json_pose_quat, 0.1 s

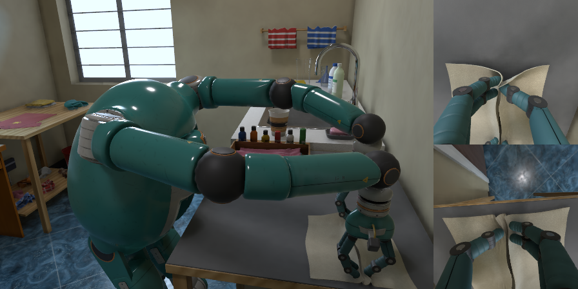R 617 -168 14, -2 0 -100, -99 -10 2, 8, tips 0 -12 141, 12 13 143, -12 14 143. L 604 14 36, -1 1 -100, 100 10 -1, 0, tips 0 -2 143, 12 -15 146, -12 -20 145. Base. Camera 555 -816 524, -35 87 -35, 93 36 -4
{"right": {"position": [0.617, -0.168, 0.014], "rotation": [0.005, 0.742, -0.670, -0.007], "gripper": 0.008, "thumb": [0.000, -0.012, 0.141], "index": [0.012, 0.013, 0.143], "middle": [-0.012, 0.014, 0.143]}, "left": {"position": [0.604, 0.014, 0.036], "rotation": [0.008, -0.671, -0.741, 0.001], "gripper": 0.000, "thumb": [0.000, -0.002, 0.143], "index": [0.012, -0.015, 0.146], "middle": [-0.012, -0.020, 0.145]}, "base": [0.000, 0.000, 0.000]}

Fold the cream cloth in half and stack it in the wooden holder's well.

{"right": {"position": [0.616, -0.169, 0.015], "rotation": [0.006, 0.742, -0.670, -0.008], "gripper": 0.029, "thumb": [0.000, -0.024, 0.146], "index": [0.012, 0.022, 0.147], "middle": [-0.012, 0.022, 0.147]}, "left": {"position": [0.603, 0.015, 0.036], "thumb": [0.000, -0.005, 0.141], "index": [0.012, -0.010, 0.144], "middle": [-0.012, -0.021, 0.145]}}
